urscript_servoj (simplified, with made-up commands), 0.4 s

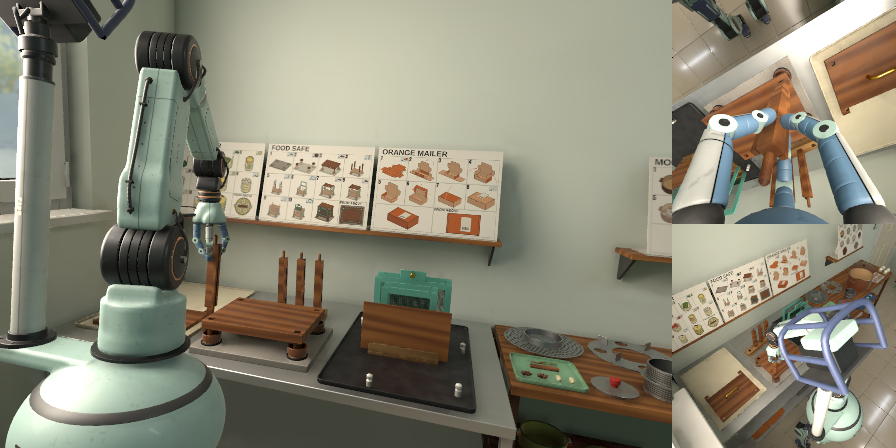R joints -16 3 122 -2 50 -15, 352 100 276, 0 0 -100, 85 53 0, 14, tips 0 -19 145, 3 2 144, -20 12 146. Torso joints 307. Base. Camera -630 -510 533, 96 24 -14, 25 -97 5
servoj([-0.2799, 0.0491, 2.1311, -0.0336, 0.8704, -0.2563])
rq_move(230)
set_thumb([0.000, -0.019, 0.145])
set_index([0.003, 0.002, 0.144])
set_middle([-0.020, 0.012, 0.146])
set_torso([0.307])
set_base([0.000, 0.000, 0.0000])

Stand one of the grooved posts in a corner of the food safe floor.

servoj([-0.3295, 0.0720, 2.1221, -0.1028, 0.8724, -0.1049])
rq_move(254)
set_thumb([0.000, -0.003, 0.137])
set_index([-0.010, -0.005, 0.135])
set_middle([0.000, -0.004, 0.134])
set_base([0.000, 0.000, 0.0001])
